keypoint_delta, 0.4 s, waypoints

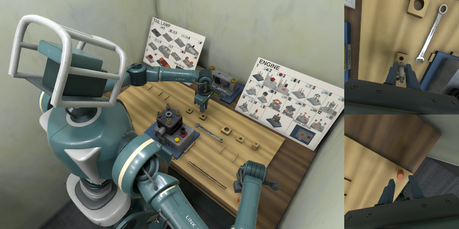R 212 865 300, 0 100 0, 4 0 -100, 35. L 104 856 744, 0 100 0, -61 0 -79, 19. Base. Camera 947, -5 77 64, 100 7 0

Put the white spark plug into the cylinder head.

R500500500 L475408484525501510470501488 B500500500
